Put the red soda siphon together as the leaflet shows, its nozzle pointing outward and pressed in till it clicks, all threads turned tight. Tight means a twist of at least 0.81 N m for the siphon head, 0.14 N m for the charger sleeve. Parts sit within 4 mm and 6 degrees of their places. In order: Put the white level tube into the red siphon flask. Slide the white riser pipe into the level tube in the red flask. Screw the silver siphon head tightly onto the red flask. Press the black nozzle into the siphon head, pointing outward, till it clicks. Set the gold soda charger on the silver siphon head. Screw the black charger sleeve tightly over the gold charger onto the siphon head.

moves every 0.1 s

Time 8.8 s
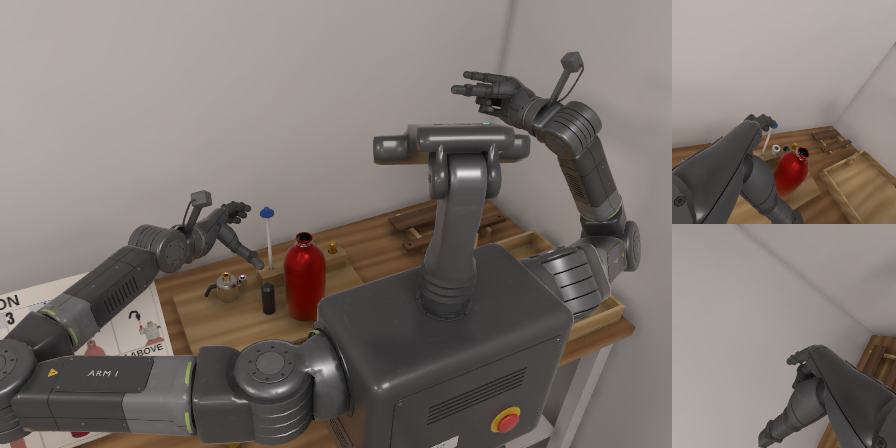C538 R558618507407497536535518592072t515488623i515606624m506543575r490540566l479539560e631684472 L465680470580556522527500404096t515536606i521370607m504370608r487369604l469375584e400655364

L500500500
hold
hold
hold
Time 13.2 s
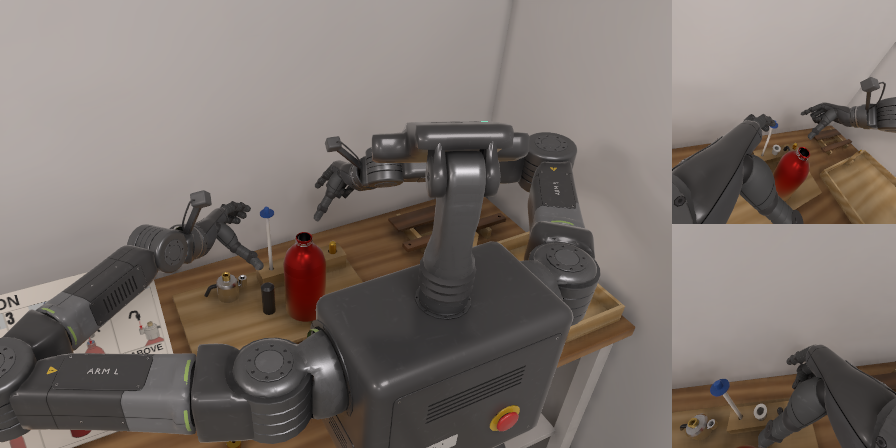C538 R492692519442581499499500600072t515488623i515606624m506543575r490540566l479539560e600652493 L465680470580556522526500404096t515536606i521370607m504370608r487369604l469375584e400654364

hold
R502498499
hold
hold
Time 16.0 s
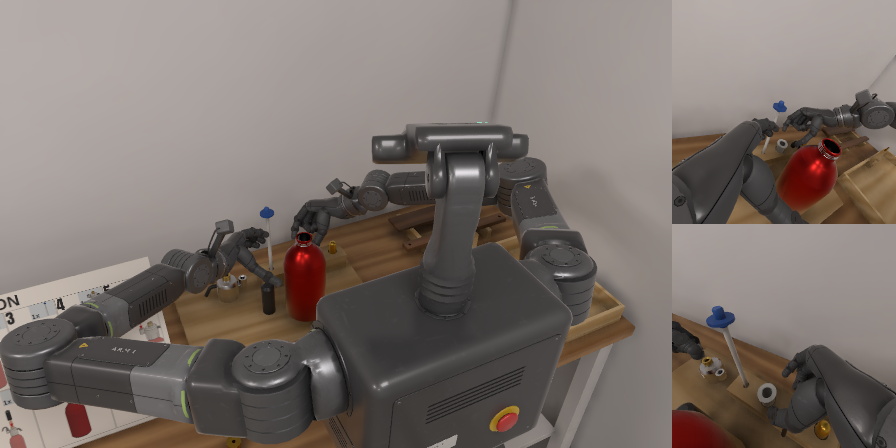C538 R482725523453581466442501581029t515516624i515577625m506543574r490540566l479539560e591666494 L469707487580556523527500404096t515526615i521380615m504380617r487379613l472383592e403665384

R492513492501500501500t500504500i500497500m500501500r500499500l500500499
R491514493t500498500i500502500m500500501r500500501
R492513493i499505501m500500501r500500501l501500501 L501498499
R493510494e491503500
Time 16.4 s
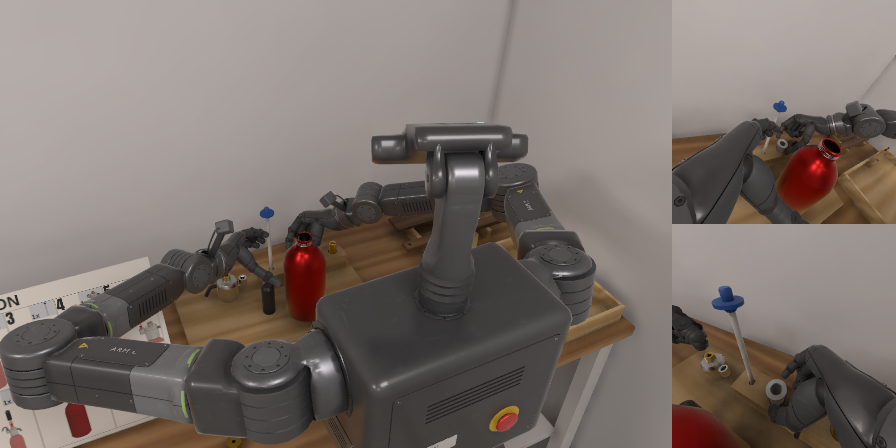C538 R478731520452581467442499581027t515518624i515576625m506544574r490540566l479539559e588669494 L469707487580556523527500404096t515526615i521380615m504380617r487379613l472383592e403665383

R496506495t500499500
R499502498
hold
hold
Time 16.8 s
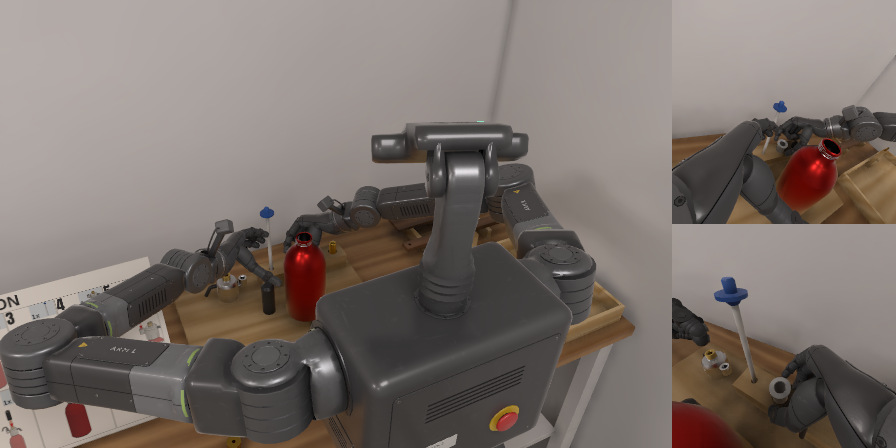C538 R477732520452581467442499581028t515517624i515576626m506544574r490540566l479539560e586669494 L469707487580556523527500404096t515526615i521380615m504380617r487379613l472383592e403665383

hold
Rt500505500i500494500
hold
Rt500505500i500494499
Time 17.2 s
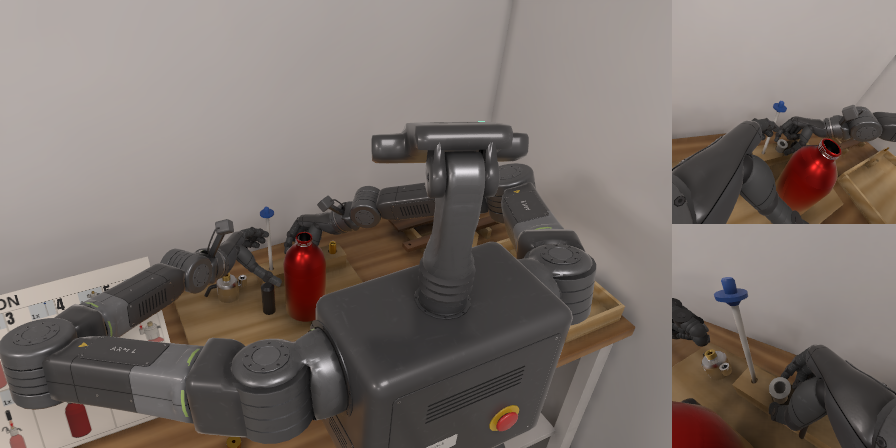C538 R477732520452581467442499581021t515521624i515571626m506543574r490540566l479539560e586669494 L469707487580556523527500404096t515526615i521380615m504380617r487379613l472383592e403665384

Rt500504500i500494500
Rt500504500i500495500
Rt500504500i500495500
Rt500504500i500494500
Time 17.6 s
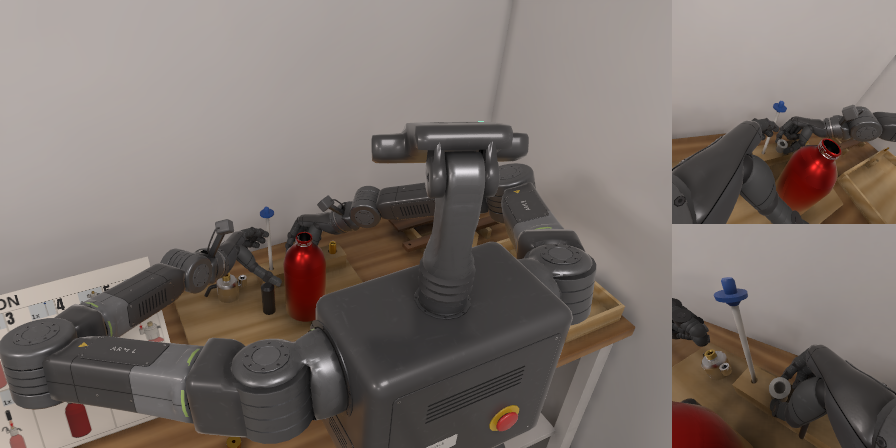C538 R477732520452581467442499581014t515525624i515566626m506543574r490540566l479539560e586669494 L469707487580556523527500404096t515526615i521380615m504380617r487379613l472383592e403665384

Rt500504500i500495500
Rt500501500
Rt500504499i501495498
Rt500508498i501491497m500500497r500500497l500500498
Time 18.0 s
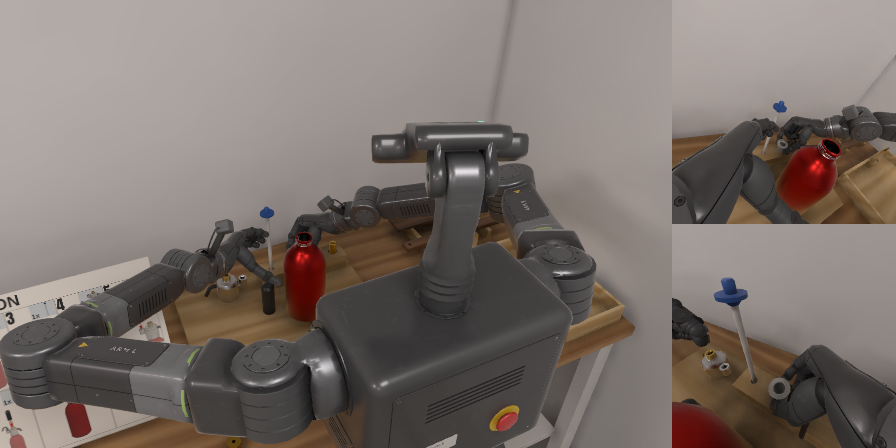C538 R477732520452581467442499581012t515526624i515563625m506544574r490540566l479539559e586669494 L469707487580556523527500404096t515526615i521380615m504380617r487379613l472383592e403665384

Rt501512497i502489496
R501492499m500500497r500500497l501500497
R501480499t501512497i502489497m500500497r500500497
R501466499m500500497r500500497l501500498 L501499499
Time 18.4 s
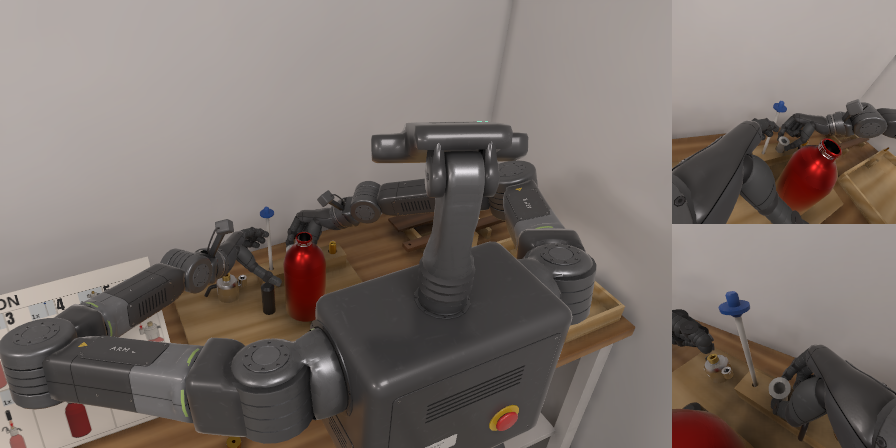C538 R477727520452581467442499581010t515528624i516562625m506544570r490540562l479539556e587668494 L469707487580556523527500404096t515526615i521380615m504380617r487379613l472383592e403665384

R501458498500501500500m500500497r500500497l500500498
R501451496500502500500e507475502
R502448493500504500500m500500497r500500497l500500498e509470501
R503445490500506499500
